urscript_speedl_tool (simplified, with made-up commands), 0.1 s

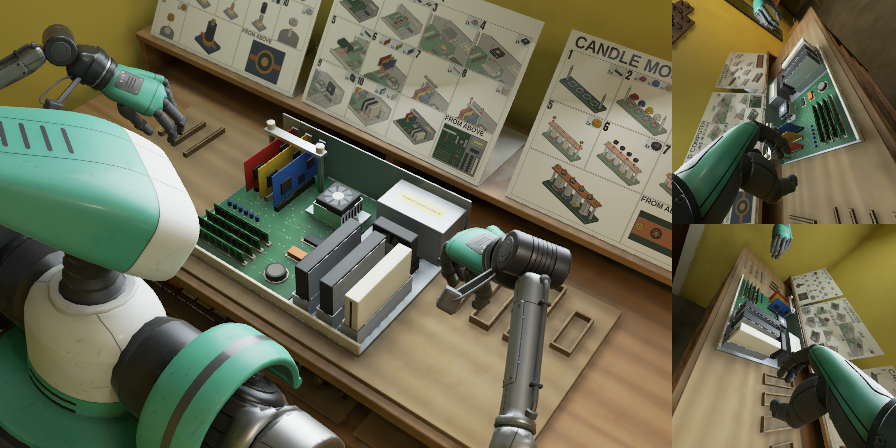R 183 819 759, 11 98 19, -47 -12 88, 33, tips 15 23 124, 24 71 125, 6 71 125, -10 40 65, -21 39 60. L -302 822 1130, 15 93 34, -96 5 29, 30, tips 14 -24 124, 24 -69 125, 7 -70 125, -10 -40 66, -21 -39 60. Base. Camera 1026, 0 68 74, 100 0 0

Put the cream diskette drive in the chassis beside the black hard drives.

right: speedl(in_tool([-0.003, -0.006, 0.000, 0.00, 0.00, 0.00]), a=5)
right: rq_move(167)
right: set_thumb([0.000, 0.000, 0.000])
right: set_index([0.000, 0.000, 0.000])
right: set_middle([0.000, 0.000, 0.000])
right: set_ring([0.000, 0.000, 0.000])
right: set_little([0.000, 0.000, 0.000])
left: speedl(in_tool([0.000, 0.000, 0.000, 0.00, 0.00, 0.00]), a=5)
left: rq_move(175)
left: set_thumb([0.000, 0.000, 0.000])
left: set_index([0.000, 0.000, 0.000])
left: set_middle([0.000, 0.000, 0.000])
left: set_ring([0.000, 0.000, 0.000])
left: set_little([0.000, 0.000, 0.000])
set_base([0.000, 0.000, 0.00])
